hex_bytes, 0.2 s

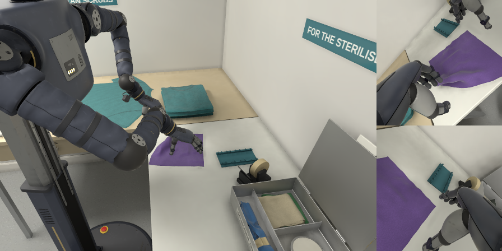R -20 672 812, 3 100 0, 98 -3 22, 96, tips 15 -12 123, 21 104 125, 4 107 126, -12 106 122, -28 101 104. L -171 644 993, 0 100 0, -100 0 5, 43, tips 16 -18 124, 21 -75 125, 4 -75 125, -13 -76 121, -28 -78 109. Base. Camera 1611, -1 56 83, 100 1 0

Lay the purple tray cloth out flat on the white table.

8C87898DC81A80580200080080080080080080080080080080080080080080080074580683A7FE7FD8CE8EE800800800800800800800800800800800800800800800800800800
